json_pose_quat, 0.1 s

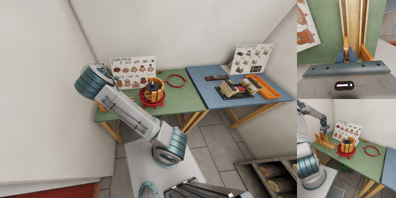R 604 247 140, 0 0 -100, -98 20 0, 13. Base. Camera -5 127 763, 57 -19 -80, -32 -95 0
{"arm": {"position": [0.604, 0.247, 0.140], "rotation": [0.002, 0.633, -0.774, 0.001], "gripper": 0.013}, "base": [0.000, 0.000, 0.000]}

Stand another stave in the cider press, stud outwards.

{"arm": {"position": [0.598, 0.234, 0.173], "rotation": [0.002, 0.630, -0.777, 0.001], "gripper": 0.000}}
